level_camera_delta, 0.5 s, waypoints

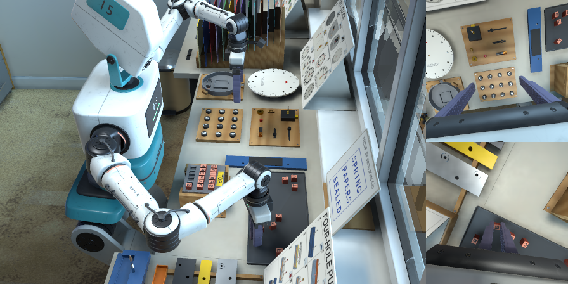R 75 1170 995, 0 100 0, -22 0 97, 18. L 48 1012 1578, 0 100 0, -12 0 -99, 128. Base. Camera 1958, -3 62 78, 100 5 0

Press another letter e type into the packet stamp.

R500483500500500500482 L500500500 B499500500
